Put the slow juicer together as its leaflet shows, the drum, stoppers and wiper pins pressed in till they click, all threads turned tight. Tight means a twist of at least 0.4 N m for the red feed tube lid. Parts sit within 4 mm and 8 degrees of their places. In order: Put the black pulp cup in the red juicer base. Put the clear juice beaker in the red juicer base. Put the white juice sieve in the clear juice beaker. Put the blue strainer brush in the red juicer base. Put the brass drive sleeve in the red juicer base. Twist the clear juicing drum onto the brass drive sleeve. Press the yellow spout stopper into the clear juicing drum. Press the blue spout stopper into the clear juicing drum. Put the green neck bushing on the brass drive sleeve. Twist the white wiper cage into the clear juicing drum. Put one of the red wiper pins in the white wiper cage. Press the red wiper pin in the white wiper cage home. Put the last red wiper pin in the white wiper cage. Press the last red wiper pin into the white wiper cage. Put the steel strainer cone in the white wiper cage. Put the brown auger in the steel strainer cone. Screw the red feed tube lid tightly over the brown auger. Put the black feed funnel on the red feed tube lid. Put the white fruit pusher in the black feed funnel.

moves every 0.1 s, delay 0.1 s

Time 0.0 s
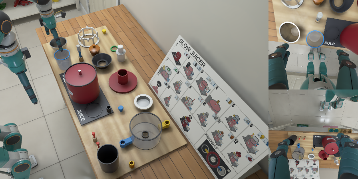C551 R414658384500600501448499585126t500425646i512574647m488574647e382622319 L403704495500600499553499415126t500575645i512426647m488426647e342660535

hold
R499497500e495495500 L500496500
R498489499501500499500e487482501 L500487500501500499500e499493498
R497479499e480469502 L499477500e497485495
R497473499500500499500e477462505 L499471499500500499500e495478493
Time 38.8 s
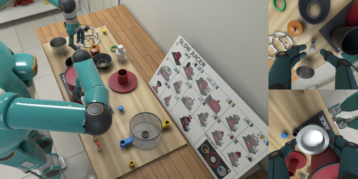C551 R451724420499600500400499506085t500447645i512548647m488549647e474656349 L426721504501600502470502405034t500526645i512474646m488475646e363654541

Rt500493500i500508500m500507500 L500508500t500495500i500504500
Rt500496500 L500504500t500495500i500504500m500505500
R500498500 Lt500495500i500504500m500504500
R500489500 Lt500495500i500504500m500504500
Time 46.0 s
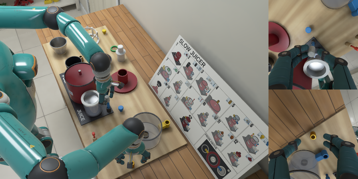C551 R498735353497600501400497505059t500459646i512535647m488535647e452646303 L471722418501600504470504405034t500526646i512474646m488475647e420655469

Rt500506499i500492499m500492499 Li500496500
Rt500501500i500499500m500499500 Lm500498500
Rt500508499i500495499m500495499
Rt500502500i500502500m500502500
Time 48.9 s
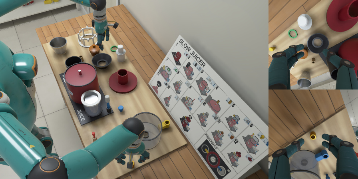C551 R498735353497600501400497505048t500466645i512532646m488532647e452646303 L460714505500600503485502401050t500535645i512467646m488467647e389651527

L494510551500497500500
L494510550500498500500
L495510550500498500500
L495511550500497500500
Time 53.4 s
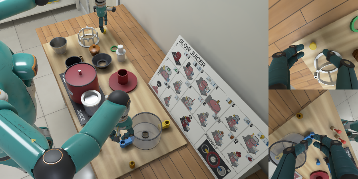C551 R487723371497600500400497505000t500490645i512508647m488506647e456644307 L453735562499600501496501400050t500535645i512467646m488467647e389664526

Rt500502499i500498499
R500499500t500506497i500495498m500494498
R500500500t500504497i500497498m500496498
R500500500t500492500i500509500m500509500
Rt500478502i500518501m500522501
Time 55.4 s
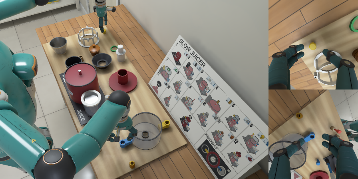C551 R487723371497600500400497505048t500467646i512532647m488532647e455643307 L453735562499600501496501400050t500535645i512467646m488467647e389664526

R514499477 L500500500
R519513470
R520522469
R518525472
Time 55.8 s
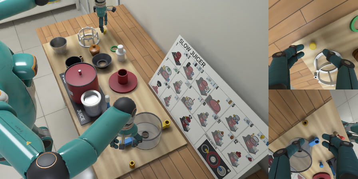C551 R494725360497600500400497506048t500467646i512532647m488532647e452643303 L453735562499600501496501400050t500535645i512467646m488467647e389664526

R512523481 L500500500
R506519490
R502511496
hold
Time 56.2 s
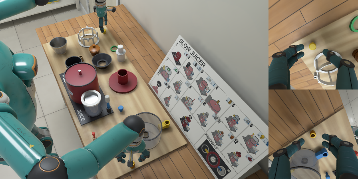C551 R498734353497600500400497505048t500467646i512532647m488532647e452646303 L453735562499600501496501400050t500535645i512467646m488467647e389664526

hold
hold
R500500500
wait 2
R500506500t500506500i500495500m500494500
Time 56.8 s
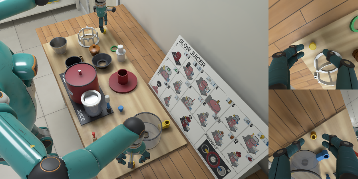C551 R498735353497600500400497505048t500467646i512532647m488532647e452646303 L453735562499600501496501400050t500535645i512467646m488467647e389664526

R500512500
R500516500i500495500
R500516500t500506500i500495500m500494500
R500512500t500506500i500495500m500494500
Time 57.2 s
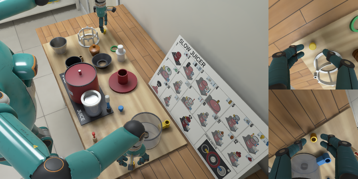C551 R498741353497600500400497505036t500473646i512527647m488526647e454649304 L453735562499600501496501400050t500535645i512467646m488467647e389664526

R500508500t500506500i500495500m500494500
Rt500506500i500495500m500494500
Rt500506500i500495500m500494500
Rt500506500i500495500m500494500
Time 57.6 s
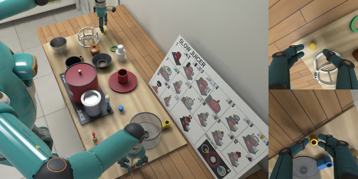C551 R498743353497600500400497505020t500482646i512520647m488518647e454650304 L453735562499600501496501400050t500535645i512467646m488467647e389664526

Rt500506500i500495500m500494500
Rt500506500i500495500m500494500
Rt500501500i500495500m500499500
Ri500494500
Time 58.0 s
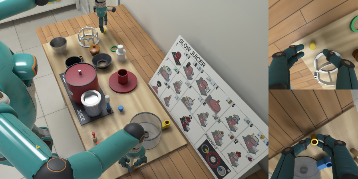C551 R498743353497600500400497505014t500485646i512516647m488515648e454650304 L453735562499600501496501400050t500535645i512467646m488467647e389664526

Rt500505498i500497499m500495498
Rt500511496i500495498m500491497
Rt500513495i500495497m500491497
Ri500494497
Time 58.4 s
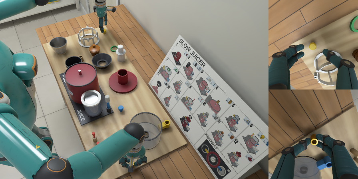C551 R498743353497600500400497505011t500486646i512515647m488514647e454650304 L453735562499600501496501400050t500535645i512467646m488467647e389664526

R500498500i500493497
R499488501t500510496m500491497
R497476505
R491468515
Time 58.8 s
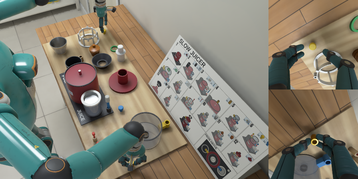C551 R497736355497600500400497506011t500487646i512515647m488514647e453648304 L453735562499600501496501400050t500535645i512467646m488467647e389664526

R484466526500500500500t500511496
R479471534t500512495i500491497m500490496e504489506
R476477539t500513495m500489496
R474482542t500514494i500490496m500488496
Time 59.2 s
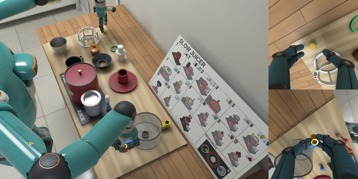C551 R487724370498600500400498506010t500487646i512515646m488514647e454644306 L453735562499600501496501400050t500535645i512467646m488467647e389664527

R474483543
R474483543
R474483543
R474484543
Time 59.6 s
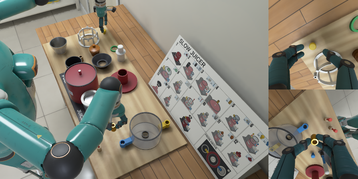C551 R477717387498600500400498506010t500487646i512515646m488514647e461645315 L453735562499600501496501400050t500535645i512467646m488467647e389664527

R474484543e518499532
R474483543
R474483542500500500500
R473484542
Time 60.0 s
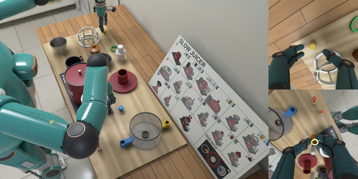C551 R465710405498600500400498506010t500487646i512515646m488514647e469645331 L453735562499600501496501400050t500535645i512467646m488467647e389664526

R473483543
R474483543
R474484542
R474484542e503491548
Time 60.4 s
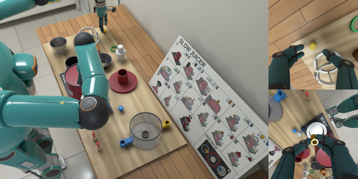C551 R453703424498600500400498506010t500487646i512515646m488514647e473643352 L453735562499600501496501400050t500535645i512467646m488467647e389664526

R474484543e499489549
R474486542
R476491539
R483501528
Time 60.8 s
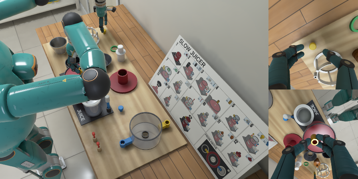C551 R442697442498600499400498506010t500487646i512515646m488514647e471639373 L453735562499600501496501400050t500535645i512467646m488467647e389664526

R489508517
R495507508
hold
R500500500501500500500
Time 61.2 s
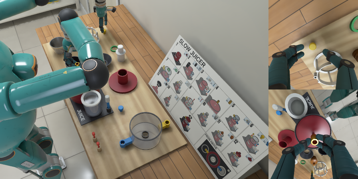C551 R439699447498600500400498506010t500487646i512515646m488514647e470641379 L453735562499600501496501400050t500535645i512467646m488467647e389664526

R500500500
hold
hold
R501505500502500501500
R502509501504500502500
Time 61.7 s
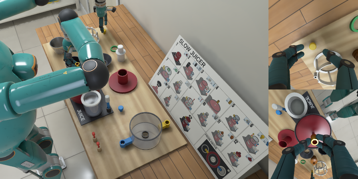C551 R439699447497600501400497506010t500487646i512515646m488514647e471642377 L453735562499600501496501400050t500535645i512467646m488467647e389664526

R502509500503500502500
R501507500
R500506501
R500507501
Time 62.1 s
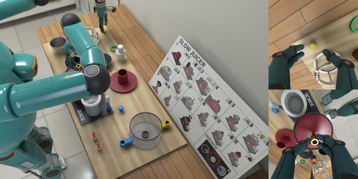C551 R439703447495600504400495506010t500487646i512515646m488514647e472644376 L453735562499600501496501400050t500535645i512467646m488467647e389664526

R500510500
R500512500t500509496i500493498m500491496
R500512500
R500510500
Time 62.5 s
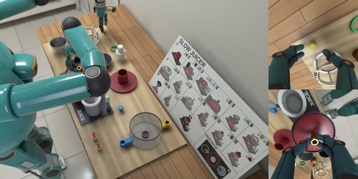C551 R439708447495600504400495506011t500487646i512515646m488514647e472647376 L453735562499600501496501400050t500535645i512467646m488467647e389664526

R500506500t500510496
hold
Rt500511496i500492497
Rt500512495i500491497m500490496
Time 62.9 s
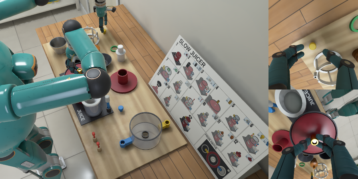C551 R439709447495600504400495505010t500487646i512515646m488514647e472648376 L453735562499600501496501400050t500535645i512467646m488467647e389664526

Rt500514494i500490496m500489496
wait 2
Rt500507497i500495498m500494498
Rt500499500i500500501m500499500
Rt500498500i500501500m500502500
Rt500497500i500503500m500503500
Rt500497500i500504500m500504500
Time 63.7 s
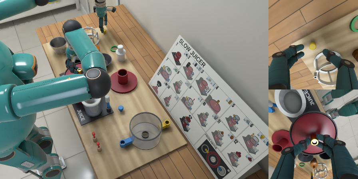C551 R439710447495600504400495505014t500485646i512516647m488515647e472648376 L453735562499600501496501400050t500535645i512467646m488467647e389664526

Rt500491500i500508500m500508500
Rt500484500i500517500m500516500
R500499500t500478500i500522500m500522500
Rt500474500i500526500m500526500
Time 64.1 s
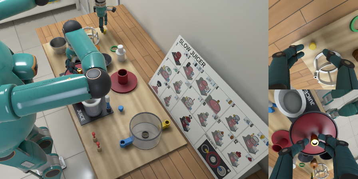C551 R439710447495600504400495506036t500473646i512527647m488525647e472648376 L453735562500600501496501400050t500535645i512467646m488467647e389664526

Rt500476500i500523500m500524500
Ri500514500
Rm500508499
hold
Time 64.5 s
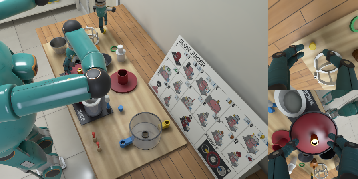C551 R439710447495600504400495506088t500447646i512552647m488552647e472648376 L453735562499600501496501400050t500535645i512467646m488467647e389664526

hold
hold
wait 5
R500490500t500493500i500508500m500508500
R502479498t500486500i500516500m500516500
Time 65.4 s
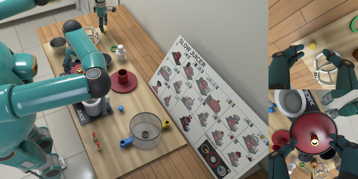C551 R439708447495600504400495506091t500445646i512553647m488553647e472647376 L453735562499600501496501400050t500535645i512467646m488467647e389664526

R512476490t500477498i500523498m500523499
R522481480t500474493i500526493m500526493
R531492473499500500500t500478491i500521491m500521491
R535502470499500499500
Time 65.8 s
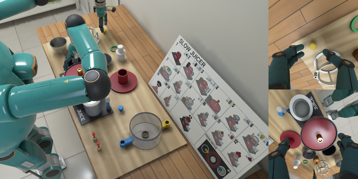C551 R450701438495600504400495506126t500415640i512583641m488584641e473643366 L453735562499600501496501400050t500535645i512467646m488467647e389664526

R536508469
R536509469499500499500t500497498i500503498
R537509469t500499499
R536509469
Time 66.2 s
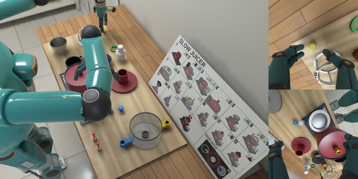C551 R465704426496600503400496506126t500411637i512587638m488588638e473645350 L453735562500600501496501400050t500535645i512467646m488467647e389664526

R536510469499500499500
R536510469
R536509470e495499476
R536509470499500499500
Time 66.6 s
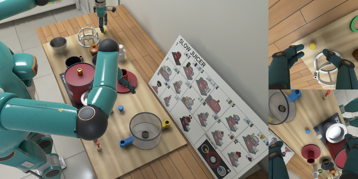C551 R481708413497600502400497506126t500411636i512588638m488588638e471646337 L453735562500600501496501400050t500535645i512467646m488467647e389664526

R536509469
R536509469
R536509469499500499500
R536510470
